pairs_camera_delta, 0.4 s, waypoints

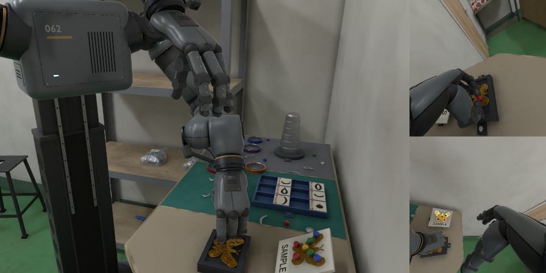R -12 -62 498, -1 94 33, 63 26 -73, 96, tips 17 -13 122, 29 106 123, 6 107 125, -18 107 121. L 39 208 638, -1 94 33, -9 -33 94, 0, tips 17 -33 108, 25 -55 109, 6 -45 67, -13 -41 60. Base. Camera 440, 1 -94 -33

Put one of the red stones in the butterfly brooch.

R: position x=+0 y=+0 z=+0 | L: position x=-1 y=+10 z=+3 grip=-1 thumb thumb_x=+1 thumb_y=-3 thumb_z=-1 index index_x=+0 index_y=+3 index_z=-2 middle middle_x=+0 middle_y=+0 middle_z=+0 ring ring_x=+0 ring_y=+0 ring_z=+0 | base forward=+0 left=+0 turn_left=+0.0
